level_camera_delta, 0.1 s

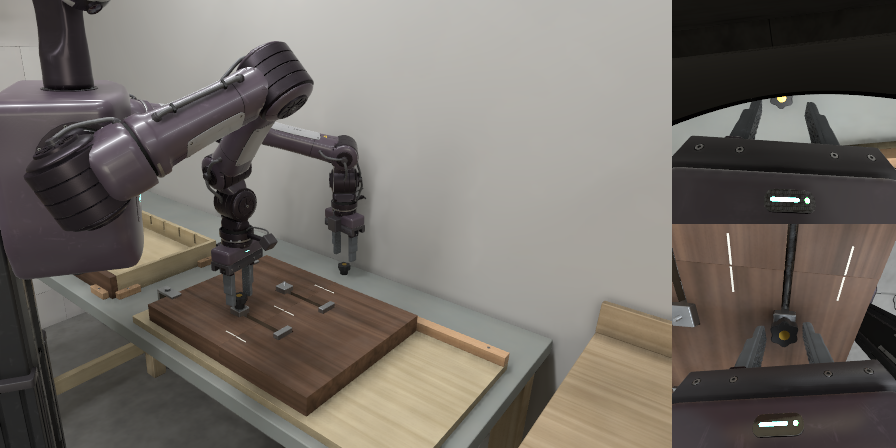R -190 547 1002, 0 100 -1, -49 0 -87, 44. L 40 583 1317, 4 100 4, 64 0 -77, 52. Base. Camera 630, 1 35 93, 100 -3 0

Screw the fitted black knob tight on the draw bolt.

R500500500500442500482 L500500500 B500500500
